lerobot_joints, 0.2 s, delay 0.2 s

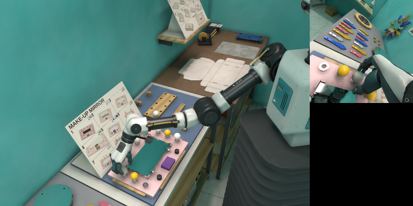R joints 46 -4 45 23 -63 -46, 643 -115 92, 0 0 -100, 74 68 0, 47, tips 13 5 126, 24 67 126, 6 68 126, -10 40 66, -22 39 59. Torso joints 454. Base. Camera 574 660 1024, -8 -80 -60, -99 13 -3
{"j1.pos": 46.3, "j2.pos": -4.1, "j3.pos": 44.6, "j4.pos": 22.6, "j5.pos": -63.2, "j6.pos": -45.8, "grip.pos": 49, "thumb_x.pos": 12.6, "thumb_y.pos": 5.3, "thumb_z.pos": 126.2, "index_x.pos": 23.7, "index_y.pos": 66.5, "index_z.pos": 125.6, "middle_x.pos": 6.2, "middle_y.pos": 67.7, "middle_z.pos": 125.8, "ring_x.pos": -10.1, "ring_y.pos": 40.3, "ring_z.pos": 66.1, "little_x.pos": -21.6, "little_y.pos": 39.0, "little_z.pos": 59.4, "t1.pos": 454.1, "forward.pos": 0.0, "left.pos": 0.0, "turn_left.pos": 0.0}

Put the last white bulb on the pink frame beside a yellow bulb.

{"j1.pos": 42.7, "j2.pos": -0.8, "j3.pos": 57.5, "j4.pos": 24.8, "j5.pos": -72.6, "j6.pos": -44.4, "grip.pos": 45, "thumb_x.pos": 14.7, "thumb_y.pos": 17.9, "thumb_z.pos": 124.9, "index_x.pos": 23.7, "index_y.pos": 74.6, "index_z.pos": 125.6, "middle_x.pos": 6.2, "middle_y.pos": 75.7, "middle_z.pos": 125.8, "ring_x.pos": -10.2, "ring_y.pos": 40.4, "ring_z.pos": 65.6, "little_x.pos": -21.2, "little_y.pos": 39.1, "little_z.pos": 59.5, "t1.pos": 454.5, "forward.pos": 0.2, "left.pos": -0.3, "turn_left.pos": 0.0}
